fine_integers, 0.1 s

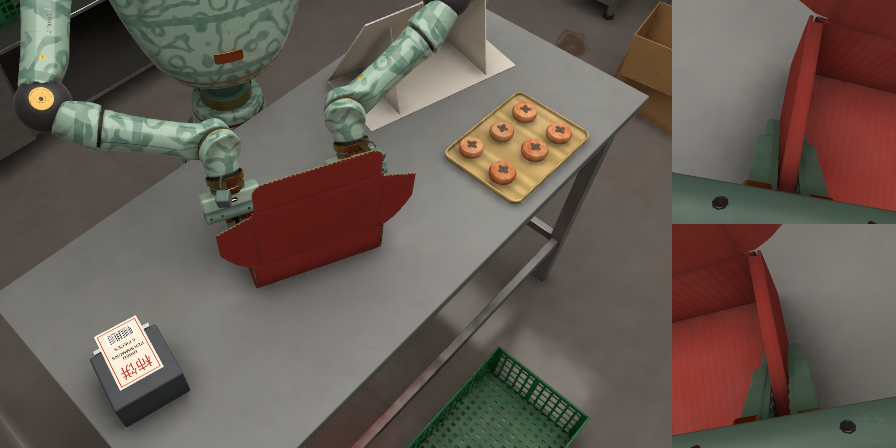R 496 -78 38, 55 2 -84, 4 -100 0, 9. L 484 171 27, 55 1 -84, 5 -100 1, 9. Base. Camera 1238 -152 1113, -55 19 -81, 33 94 0
49638,-7842,3846,-30003,-582,-8958,889,48411,17141,2675,30098,793,8952,948,0,0,0

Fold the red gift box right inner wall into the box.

49725,-7741,3292,-29998,-529,-8946,582,48425,17187,2437,30003,810,9094,846,3,8,4
